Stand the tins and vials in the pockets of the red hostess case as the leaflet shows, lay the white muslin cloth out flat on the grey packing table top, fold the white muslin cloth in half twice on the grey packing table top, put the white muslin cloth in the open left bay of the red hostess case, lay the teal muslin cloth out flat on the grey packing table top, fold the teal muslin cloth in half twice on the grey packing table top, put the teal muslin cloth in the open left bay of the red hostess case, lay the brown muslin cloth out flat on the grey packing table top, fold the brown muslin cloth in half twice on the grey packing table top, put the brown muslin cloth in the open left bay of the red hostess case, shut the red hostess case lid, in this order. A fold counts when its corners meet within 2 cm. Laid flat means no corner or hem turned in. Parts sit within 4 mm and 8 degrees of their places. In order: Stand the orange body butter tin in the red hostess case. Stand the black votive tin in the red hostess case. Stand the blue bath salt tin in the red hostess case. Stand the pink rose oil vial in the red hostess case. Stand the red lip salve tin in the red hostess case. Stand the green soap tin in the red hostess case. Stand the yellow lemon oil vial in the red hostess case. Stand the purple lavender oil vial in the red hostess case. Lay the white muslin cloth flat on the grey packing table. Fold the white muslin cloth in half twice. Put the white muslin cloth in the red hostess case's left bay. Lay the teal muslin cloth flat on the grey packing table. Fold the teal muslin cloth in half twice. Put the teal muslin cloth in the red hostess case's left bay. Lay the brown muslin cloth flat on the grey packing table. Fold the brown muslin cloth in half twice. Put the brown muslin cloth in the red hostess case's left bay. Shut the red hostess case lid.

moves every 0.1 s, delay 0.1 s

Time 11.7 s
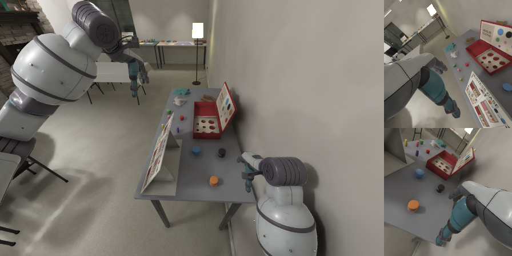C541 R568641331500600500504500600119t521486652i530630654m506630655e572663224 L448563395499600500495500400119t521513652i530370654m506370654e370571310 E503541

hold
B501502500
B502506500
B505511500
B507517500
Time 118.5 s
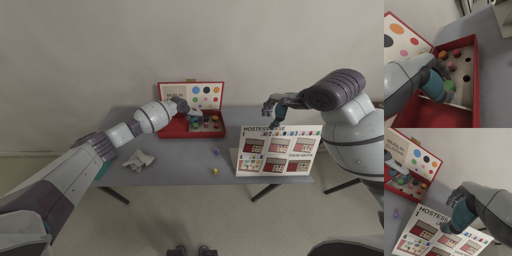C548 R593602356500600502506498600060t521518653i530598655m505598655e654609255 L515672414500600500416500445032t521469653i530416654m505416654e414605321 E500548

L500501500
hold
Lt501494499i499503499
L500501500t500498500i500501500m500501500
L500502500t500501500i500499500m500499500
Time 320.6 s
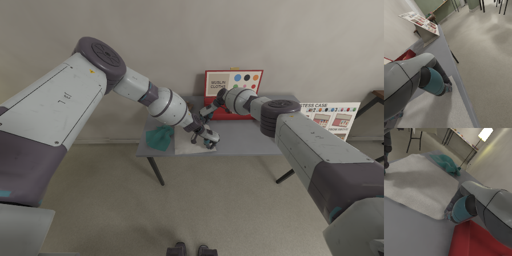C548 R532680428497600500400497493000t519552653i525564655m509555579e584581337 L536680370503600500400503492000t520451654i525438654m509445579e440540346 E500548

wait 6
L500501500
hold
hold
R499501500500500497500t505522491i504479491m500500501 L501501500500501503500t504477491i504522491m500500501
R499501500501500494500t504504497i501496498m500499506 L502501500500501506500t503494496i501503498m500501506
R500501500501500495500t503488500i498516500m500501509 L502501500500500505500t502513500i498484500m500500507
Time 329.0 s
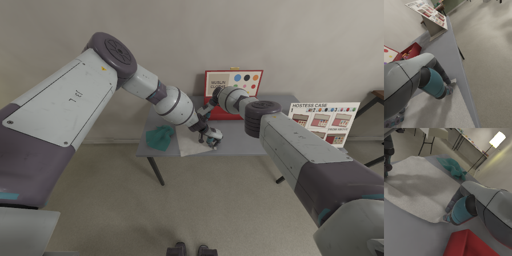C547 R528680428500600500402500478000t521547654i524571656m509554593e570583339 L541680375500600500403500477000t522456653i524429655m509446593e448538346 E500548

Rt500506499i501494499 Lt500495500i501507499
Rt500506499i501495499 Lt500495500i501507499
Ri501495499 Lt500494499i501507498
Lt500493498i501509498
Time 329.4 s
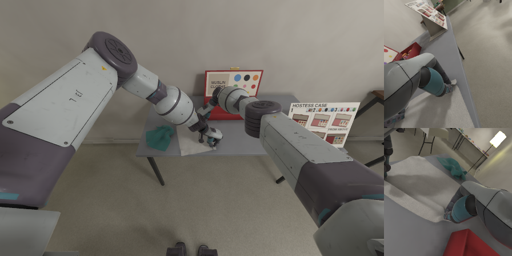C547 R528680428500600501402500478000t521551654i525566655m509554593e570583339 L541680375500600500403500477000t522452654i524432656m509446593e449537346 E500548

Rt500501499i500495499 Lt501482494i503519493m500500497
Lt502473490i505528489m500501496
Rt501507498i501494498 Lt503472489i506530487
Rt502517495i502486495m500500497 Lm500500496
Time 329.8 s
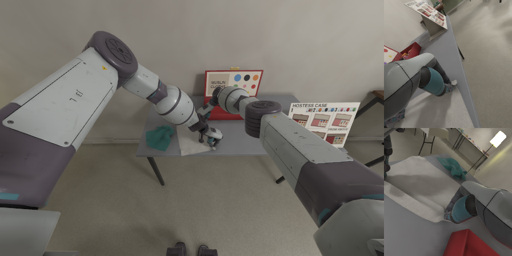C547 R528680428500600501402500478000t521550654i525565655m509554593e570582339 L541680375499600500403499478000t522451654i525433656m509447590e449537346 E500548

Rt503526490i504477490m500499496 Lm500500496
Rt504528489i505475489 Lm500500496
Rm500500496 Lm500500496
Rm500500496 Lm500500496
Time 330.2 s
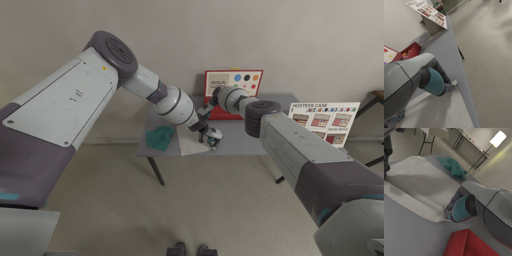C548 R528680428500600501402500478000t520552654i525565655m509553589e570582339 L541680375499600500403499478000t522451654i525433656m509447585e449537346 E500548

Rm500500496 Lm500500496
Rm500500496 Lm500499497
Rm500500496 Lm500499498
Rm500500496 Lm500498498
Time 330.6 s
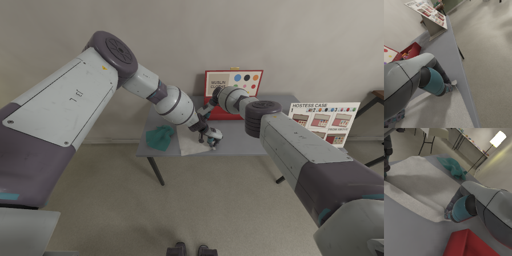C548 R528680428500600501402500478000t520552654i525565655m509554584e570583339 L541680375499600500403499478000t522451654i525433656m509446580e449537346 E500548

Rm500500497
Rm500501498
Rm500501498
Rm500502498
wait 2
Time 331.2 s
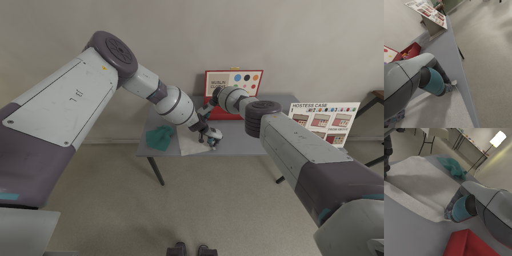C548 R528680428500600501402500478000t520552654i525565655m509556578e570583339 L541680375499600500403499478000t522451654i525433656m509444579e449537346 E500548

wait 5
R501501500
R501498500
R501496501
R500494501
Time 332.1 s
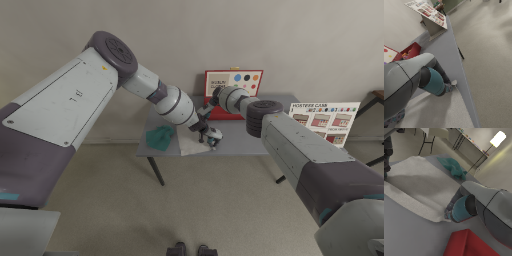C548 R528680428500600501402500478000t519553653i525565655m509556578e572582339 L541680375499600500403499478000t522451654i525433656m509444579e449537346 E500548

R500494500t505526489
R500495500e504492502
Re500494502
hold
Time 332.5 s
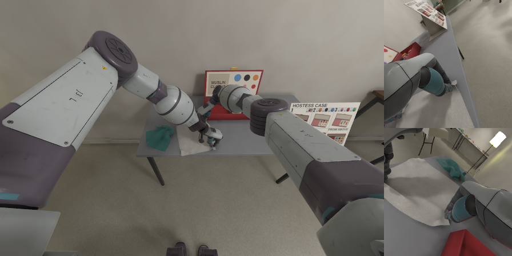C548 R528677428500600501402500478000t519553653i525565655m509556578e575580339 L541680375499600500403499478000t522451654i525433656m509444579e449537346 E500548

R500502499
hold
hold
hold
